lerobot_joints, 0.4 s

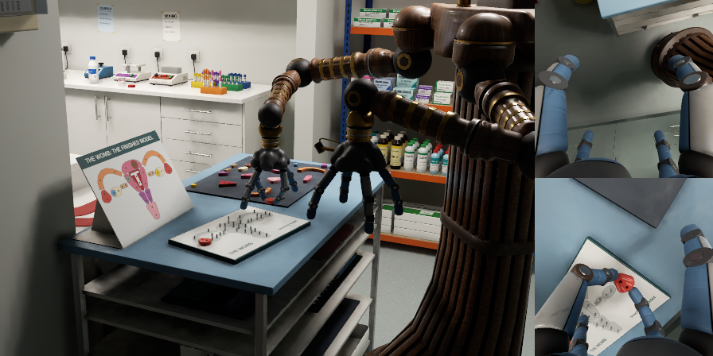R joints 49 81 -106 116 75 -80 -57, 577 -184 71, -1 -1 -100, -60 80 0, 34, tips 0 -27 178, 126 0 172, 0 26 179, -126 0 172. L joints 86 78 -83 130 85 -103 132, 480 431 234, 0 0 -100, -2 -100 0, 195, tips 0 110 179, 110 0 179, 0 -110 179, -110 0 179. Torso joints 401. Base. Camera 964 1904 774, -17 -94 -29, -98 17 1
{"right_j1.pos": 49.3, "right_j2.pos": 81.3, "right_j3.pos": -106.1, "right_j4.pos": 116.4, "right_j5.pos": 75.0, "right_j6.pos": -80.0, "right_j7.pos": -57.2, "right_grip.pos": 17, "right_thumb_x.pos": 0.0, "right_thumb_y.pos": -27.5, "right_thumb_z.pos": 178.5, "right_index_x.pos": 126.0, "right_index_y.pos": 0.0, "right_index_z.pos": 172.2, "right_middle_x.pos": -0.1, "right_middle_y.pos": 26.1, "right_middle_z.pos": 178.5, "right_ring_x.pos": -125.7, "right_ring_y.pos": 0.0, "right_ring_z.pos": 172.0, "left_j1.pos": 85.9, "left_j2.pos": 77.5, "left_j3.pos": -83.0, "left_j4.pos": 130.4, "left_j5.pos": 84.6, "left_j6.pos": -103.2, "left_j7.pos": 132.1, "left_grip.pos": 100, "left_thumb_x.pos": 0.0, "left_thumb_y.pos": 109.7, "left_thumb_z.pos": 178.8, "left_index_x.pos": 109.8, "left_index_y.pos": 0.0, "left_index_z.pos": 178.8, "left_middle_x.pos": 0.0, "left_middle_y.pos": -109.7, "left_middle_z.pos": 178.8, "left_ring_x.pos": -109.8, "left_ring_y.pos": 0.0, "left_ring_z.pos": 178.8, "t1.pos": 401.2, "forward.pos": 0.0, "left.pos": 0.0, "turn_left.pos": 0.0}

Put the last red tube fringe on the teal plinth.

{"right_j1.pos": 46.5, "right_j2.pos": 80.5, "right_j3.pos": -107.7, "right_j4.pos": 113.4, "right_j5.pos": 73.8, "right_j6.pos": -77.8, "right_j7.pos": -63.9, "right_grip.pos": 10, "right_thumb_x.pos": 0.0, "right_thumb_y.pos": -24.2, "right_thumb_z.pos": 177.2, "right_index_x.pos": 125.9, "right_index_y.pos": 0.0, "right_index_z.pos": 172.3, "right_middle_x.pos": -0.1, "right_middle_y.pos": 21.1, "right_middle_z.pos": 176.6, "right_ring_x.pos": -126.1, "right_ring_y.pos": 0.0, "right_ring_z.pos": 171.9, "left_j1.pos": 86.0, "left_j2.pos": 77.5, "left_j3.pos": -83.1, "left_j4.pos": 130.5, "left_j5.pos": 84.5, "left_j6.pos": -103.2, "left_j7.pos": 132.1, "left_grip.pos": 100, "left_thumb_x.pos": 0.0, "left_thumb_y.pos": 109.7, "left_thumb_z.pos": 178.8, "left_index_x.pos": 109.8, "left_index_y.pos": 0.0, "left_index_z.pos": 178.8, "left_middle_x.pos": 0.0, "left_middle_y.pos": -109.7, "left_middle_z.pos": 178.8, "left_ring_x.pos": -109.8, "left_ring_y.pos": 0.0, "left_ring_z.pos": 178.8, "t1.pos": 401.8, "forward.pos": 0.0, "left.pos": 0.0, "turn_left.pos": 0.0}
